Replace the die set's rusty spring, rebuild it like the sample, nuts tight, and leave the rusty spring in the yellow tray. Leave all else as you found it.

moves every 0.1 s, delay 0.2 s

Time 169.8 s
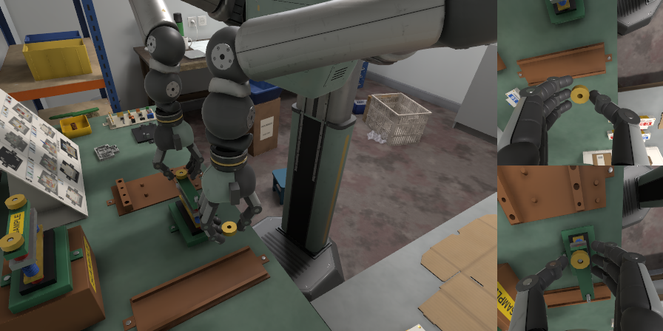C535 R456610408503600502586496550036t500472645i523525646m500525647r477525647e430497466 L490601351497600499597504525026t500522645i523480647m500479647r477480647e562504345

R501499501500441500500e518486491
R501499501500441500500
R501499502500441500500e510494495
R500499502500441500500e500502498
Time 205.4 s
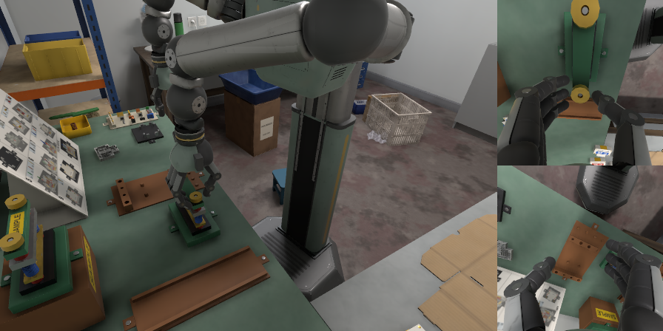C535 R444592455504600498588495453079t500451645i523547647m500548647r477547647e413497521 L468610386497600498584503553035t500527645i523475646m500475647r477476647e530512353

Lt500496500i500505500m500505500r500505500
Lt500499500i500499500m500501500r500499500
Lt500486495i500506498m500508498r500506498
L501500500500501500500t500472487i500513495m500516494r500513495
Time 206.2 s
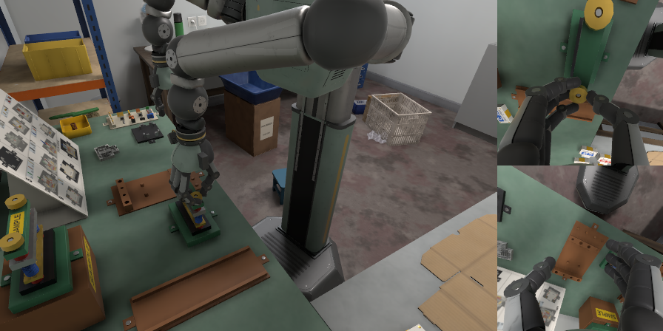C535 R445592455504600498588495453079t500451645i523547647m500548647r477547647e413497521 L469611386497600498581503558022t500517643i523495641m500477647r477495641e530514353

L497499498501558500500t500480491i500497503m500525492r500497503e500489503
L497498499501560500500t500483493i500495503m500520494r500495503
L497498500500560500500t500485494i500495502m500518495r500495502
L498499501500559499500t500487496i500495502m500516496r500495502e494490507
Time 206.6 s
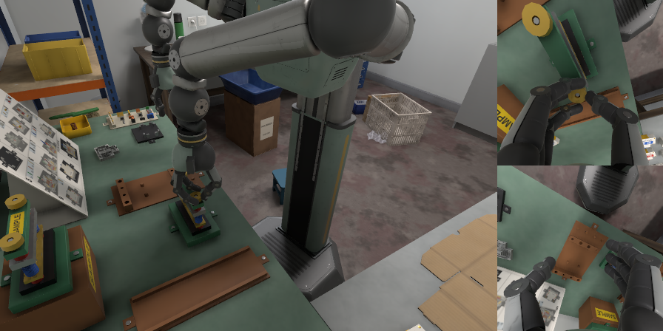C535 R445592455504600498588495453079t500451645i523547647m500548647r477547647e413497521 L469611385497600501599503490022t500516643i523498641m500477647r477498641e531510353

L498499502500560499500t500489497i500495502r500495502
L499499502501560499500t500490497m500517495e494487508
L500500502501560499500t500491496i500497501m500515495r500497501
L501500502500560500500t500492497i500497501m500511497r500497501e492488510
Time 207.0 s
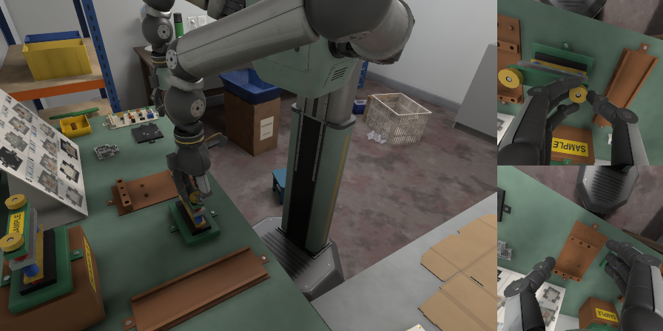C535 R444592455504600498588495453079t500451645i523547647m500548647r477547647e413498521 L468610385498600503555503416023t500518644i523492643m500478647r477492643e530505355

L501500502501560500500t500493498i500497501r500497501
L502500502501561499500m500513497e490486513
L502500502500560499500t500491497i500499500m500513496r500499500
L502500502500560499500
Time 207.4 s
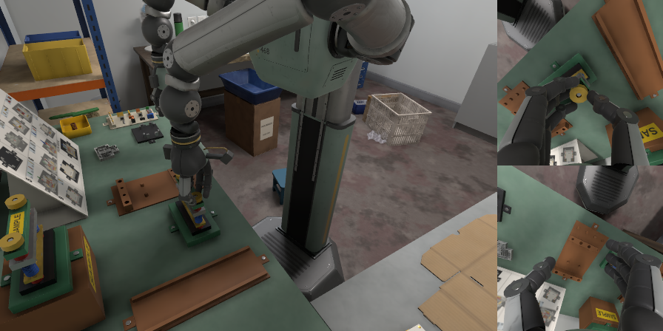C535 R444592455504600498588495453079t500451645i523547647m500548647r477547647e413498521 L468610385501600504469504405023t500519644i523489644m500478647r477489645e527499359

L502500501501561499500t500489497i500502500m500513496r500502500e493495508
L503500501501560499500e496503501
L503500501500560500500e497505499
L503500500500560500500e498503500
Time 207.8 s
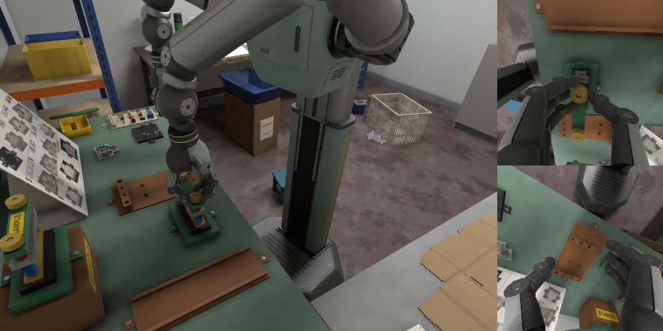C535 R444592455504600498588495453079t500451645i523547647m500548647r477547647e413498521 L467610385503600501407504465023t500519645i523489645m500479647r477489645e524494364

L503500500500560499500t500493498i500498501m500510497r500498501e498505499
L504500500500561499500t500495499i500497501r500497501
L503501499500560499500t500497499i500496501m500508498r500496501e499500501
L503501499500559499500t500498499
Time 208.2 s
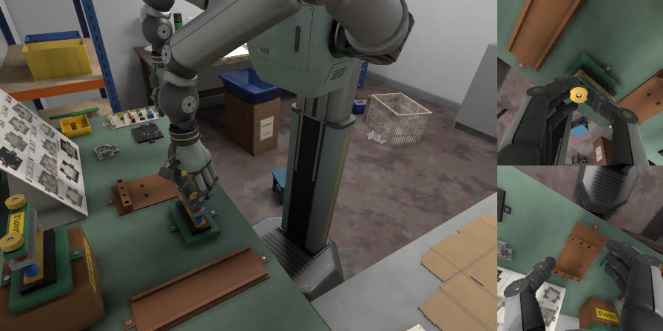C535 R444592455504600498588495453079t500451645i523547647m500548647r477547647e413498521 L467610386503600498414503551023t500519645i523490645m500479647r477490645e524496364

L503500499500559499500t500498499i500497500m500506498r500497500
L502500499500560499500t500496499m500508498r500499500
L502501499501560499500t500492498i500501500r500501500
L502500499501556500500t500493498m500506498
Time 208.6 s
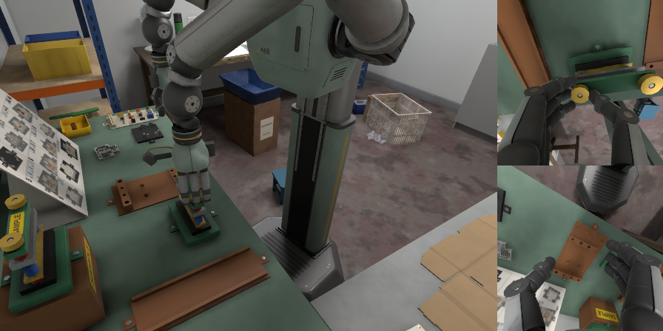C535 R444592455504600498588495453079t500451645i523547647m500548647r477547647e413498521 L468610386500600496486504599024t500522645i523486646m500480647r477486646e523493365

L502500499500539500500t500498499i500501500m500502499r500501500
L502500499500520500500t500501500i500499500m500499500r500499500
L502500499500504500500t500501500i500498500r500498500
L501500500500489500500t500501500i500498500m500499500r500497500
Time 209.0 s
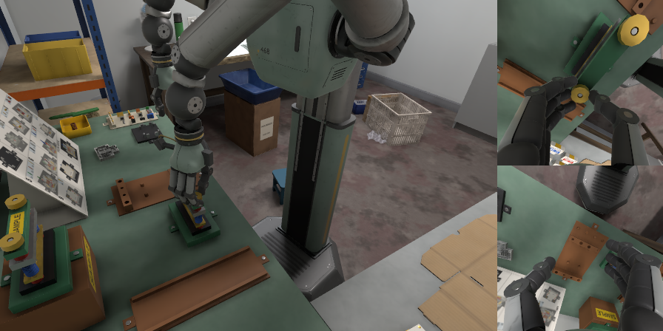C535 R444592455504600498588495453079t500451645i523547647m500548647r477547647e413498521 L468611386498600497553504585024t500522645i523487646m500480647r477487646e524489368

L501500500500468500500t500501500i500498500m500498500
L501499501500450501500t500503500i500496500m500496500r500496500e502521485
L500498501499443501500t500507500i500491501m500495500r500491501
L501499499499442501500i500491501
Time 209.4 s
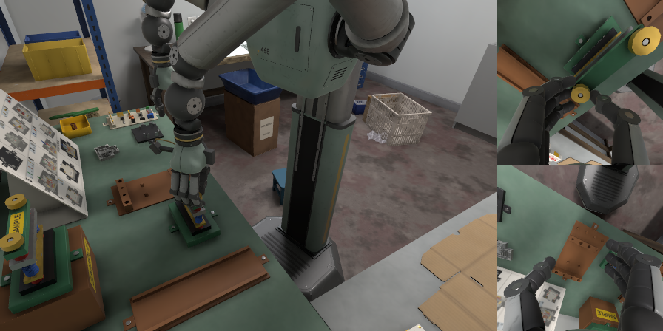C535 R444592455504600498588495453079t500451645i523547647m500548647r477547647e413498521 L468611385500600497524503597028t500524645i523485646m500478647r477485646e524490367

L501499500499441501500t500502500m500498500r500493501
L501499501500441500500t500499499r500496500
L500500501500440500500i500498500
L501500501499441501500m500501499
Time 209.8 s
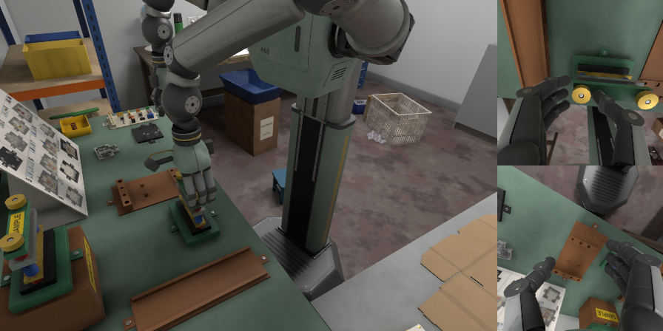C535 R444592455504600498588495453079t500451645i523547647m500548647r477547647e413498521 L468610385502600497440503580037t500529646i523476646m500474647r477476647e525498361

L501499500499441501500
L501499500500441501500e503508495
L501499500500441501500
L501499500499441500500
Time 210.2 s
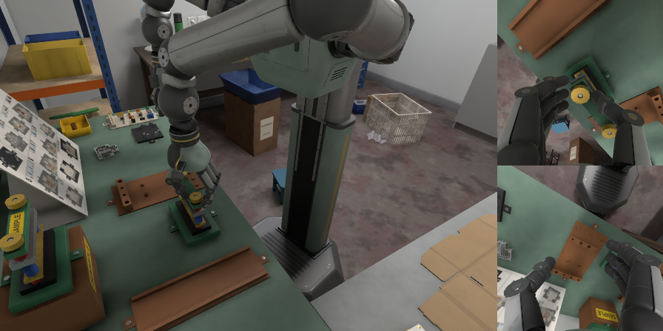C535 R444592455504600498588495453079t500451645i523547647m500548647r477547647e413498521 L468611385503600500400503504034t500527645i523475647m500475646r477475646e526505358

L502500500500441500500e503514494
L501500500500441501500
L501499500500441501500e505508495
L502499500499442500500e503504497
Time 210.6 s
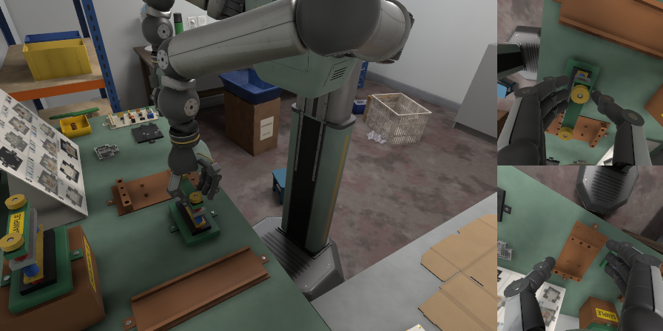C535 R444592455504600498588495453079t500451645i523547647m500548647r477547647e413497521 L468611385502600503435504424034t500527645i523475647m500475646r477475646e528510355

L502499501499441500500e502499499
L502500501500440501500e504500498
L501499500500441501500
L501499500500441501500e502508497
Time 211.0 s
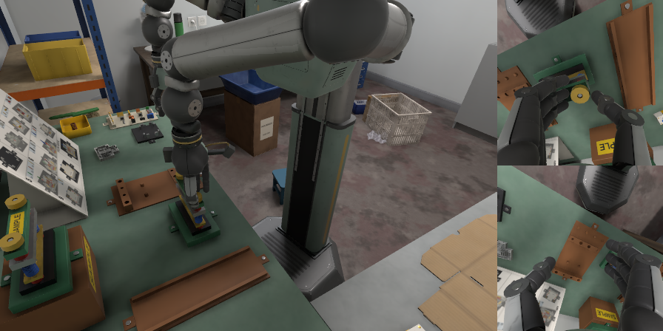C535 R444592455504600498588495453079t500451645i523547647m500548647r477547647e413497521 L468611385499600503517503402034t500527645i523475647m500475646r477475646e530511353

L501500501500441500500e499501500
L501499501500440500500e498501501
L501499501499441501500e498497502
L501499501499441501500e497498502
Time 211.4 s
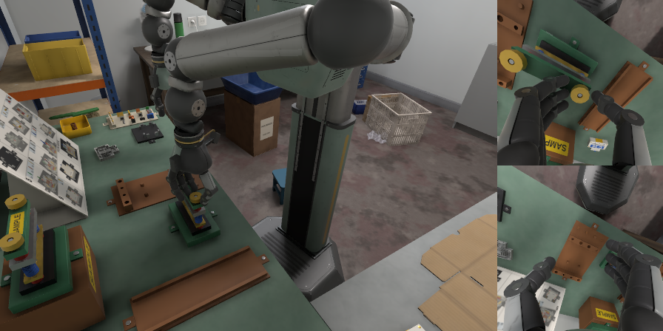C535 R444592455504600498588495453079t500451645i523547647m500548647r477547647e413497521 L468611385497600502588503453034t500527645i523475647m500475646r477475646e531513352

L501499500500441501500
L501500500500444501500t500499500i500502500m500501500r500501500e497502501
L501500500500460500500t500496500i500505500m500504500r500505500
L501498501500478500500
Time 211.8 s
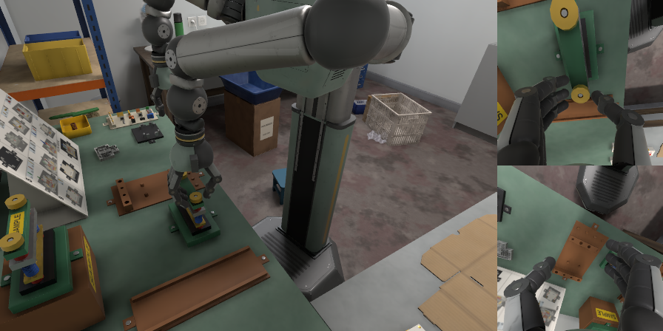C535 R444592455504600498588495453079t500451645i523547647m500548647r477547647e413497521 L468611385497600499592504538034t500527645i523475647m500475646r477475646e530513353

L502499501500491500500t500496500i500505500m500504500r500505500
Lt500496500i500505500m500504500r500505500
Lt500500501i500499500m500499500r500499500
Lt500486495i500506498m500507498r500506498
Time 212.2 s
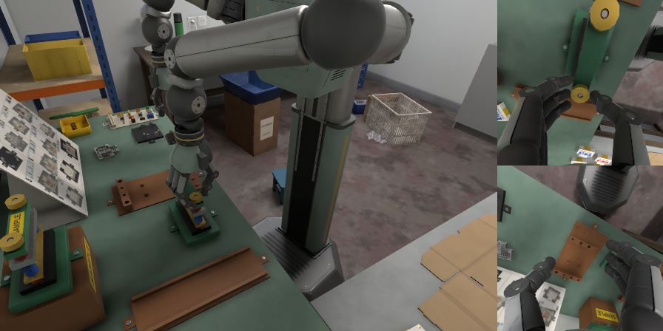C535 R444592455504600498588495453079t500451645i523547647m500548647r477547647e413498521 L468611385498600498577503564028t500524645i523480647m500478646r477480646e529513353

Lt500472487i500514495m500515495r500513495
L501499500500506500500t500463478i500520492m500522492r500520492
L500499499500514501500t500466480i500515494r500515494
L498498498500531501500t500469483i500509497m500526491r500509497e501493501
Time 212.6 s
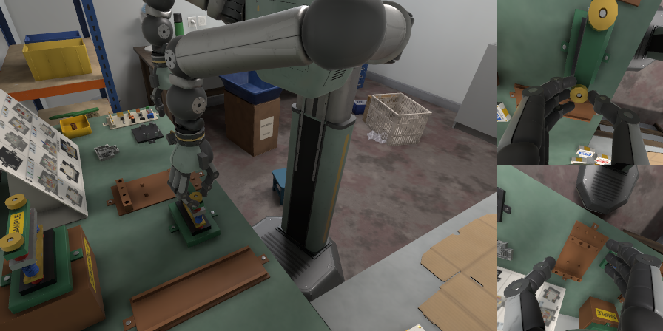C535 R444592455504600498588495453079t500451645i523547647m500548647r477547647e413498521 L469611386498600498578503562023t500519644i523489644m500478646r477488644e529513353

L498498497500547500500t500475487i500501500m500526491r500502500
L497499497500554500500t500479490i500498502m500525491r500498502e500489503
L497499498500556500500t500482493i500495503m500520494r500495503
L497498499500556500500t500485494i500494503m500518495r500494503
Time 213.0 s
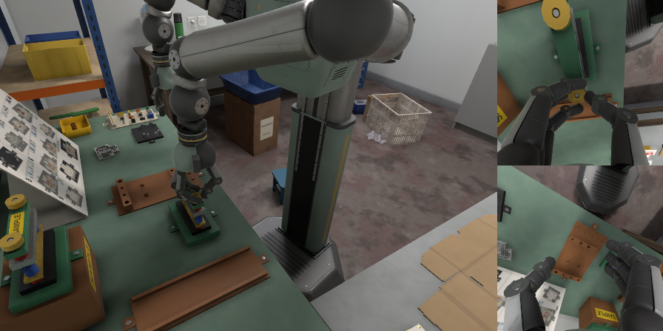C535 R445592455504600498588495453079t500451645i523547647m500548647r477547647e413497521 L469611386497600500599503514022t500515642i523500640m500476647r477499640e530511353

L497499500500555499500t500487495i500495502m500517495r500494502e496490505
L497499501500556499500t500489496i500495502m500516496r500495502
L498499502501556500500t500490496m500517495e494488508
L499499502501556500500t500490496i500497501m500516495r500497501
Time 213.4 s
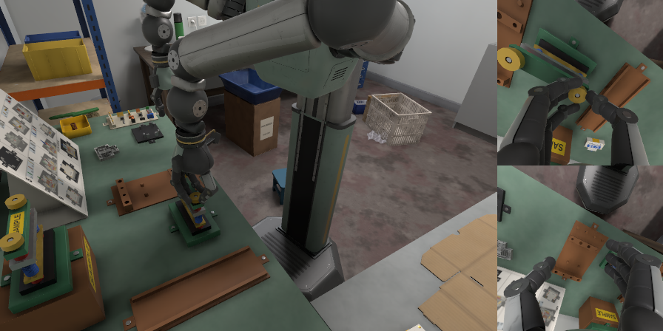C535 R444592455504600498588495453079t500451645i523547647m500548647r477547647e413498521 L469611385498600502577503437023t500517644i523494643m500476647r477493643e530507354

L499500502500556500500t500490497m500515496
L500500502500556499500m500514496e490488511
L500499502501556499500t500488496m500515496
L501500502501556499500
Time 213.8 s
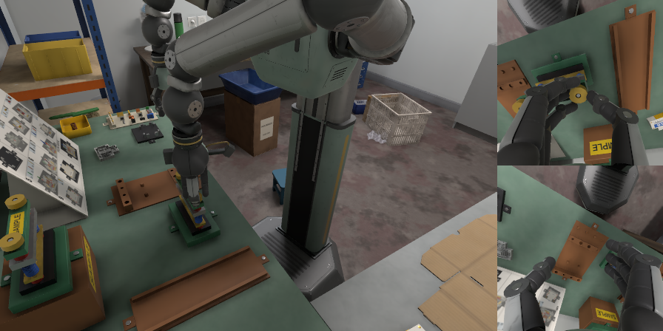C535 R444592455504600498588495453079t500451645i523547647m500548647r477547647e413498521 L468611385500600503505503400023t500519644i523491644m500478647r477490644e529502357

L501500502500556500500e493495507
L502500502500557500500
L502500502501556499500t500489496m500515495e494499505
L501500504501556499500e494501504
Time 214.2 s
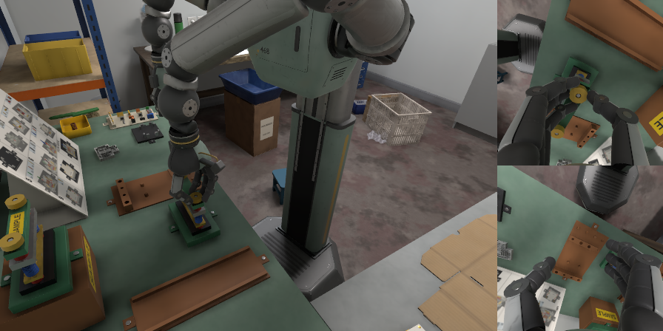C535 R444592455504600498588495453079t500451645i523547647m500548647r477547647e413498521 L468611385502600502429503429024t500519644i523491644m500477647r477490644e526497361

L502500503500557499500e496501502
L503499502500557499500t500490496i500499500m500512496
L503499501501556499500t500486495i500501500m500515495r500501500e497498503
L504500503501557499500t500474487i500507497m500521492r500507497e498500501
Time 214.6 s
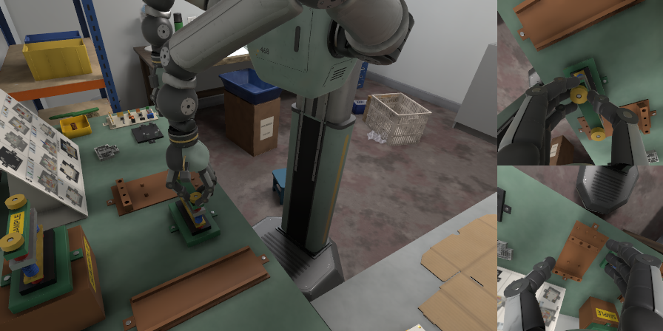C535 R444592455504600498588495453079t500451645i523547647m500548647r477547647e413498521 L467611385503600500400503504024t500519645i523490644m500478647r477490644e524496363

L505501503500557499500t500464479i500513494m500526489r500512494e500502499
L504501500500557500500r500511495e500501500
L504501498500556499500i500508497m500530488r500508497e502503497
L505501497500553499500t500470482i500503499m500532487e501499499
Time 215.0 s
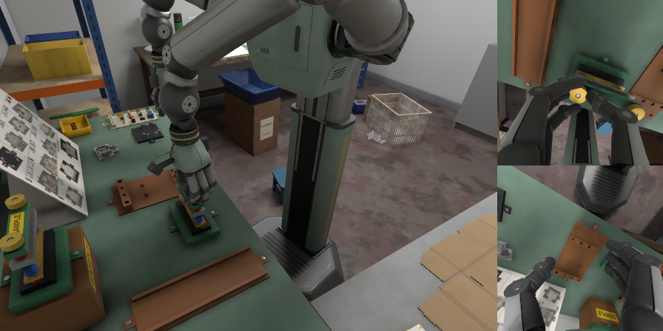C535 R444593456504600498588495453079t500451645i523547647m500548647r477547647e413498521 L467611386502600497437503577021t500516643i523498640m500477647r477498640e523496364

L505501496500551499500t500472484i500500501r500500501e501493503
L508500495500547499500t500475486i500498501e501492504
R503499500500500501500 L508500494500543499500t500475485i500497502m500524492r500493504e502491504
L508500493500537499500t500477487i500496502m500523492r500491505
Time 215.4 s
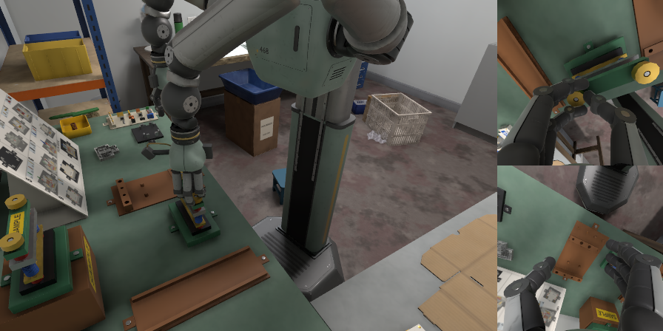C535 R444593456504600498588495453079t500451645i523547647m500548647r477547647e413497521 L466611387499600497509503600019t500513642i523503639m500476647r477507636e523494365

L508500491499530499500t500479489i500496502m500521493r500489506
L508500489499517499500t500482491m500520494r500488507
Lt500484492i500497501m500519494r500487507
L505500489499501499500t500485493i500497501m500519494r500487507
